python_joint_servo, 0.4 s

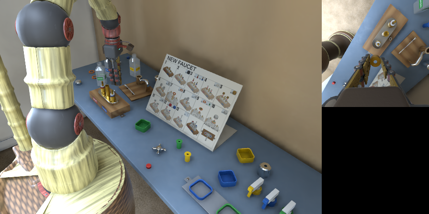R joints -45 17 30 88 -1 46 -80, 447 406 190, 0 -2 -100, 81 58 -1, 32. Torso joints 284. Base. Camera -94 -550 809, 52 62 -59, 76 -65 0
arm.servo_j([-0.777, 0.295, 0.523, 1.533, -0.016, 0.798, -1.401])
arm.gripper.move(0.032)
torso.move(0.284)
base.move(0.000, 0.000, 0.000)

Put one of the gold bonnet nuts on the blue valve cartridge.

arm.servo_j([-0.837, 0.382, 0.533, 1.470, -0.003, 0.754, -1.473])
arm.gripper.move(0.023)
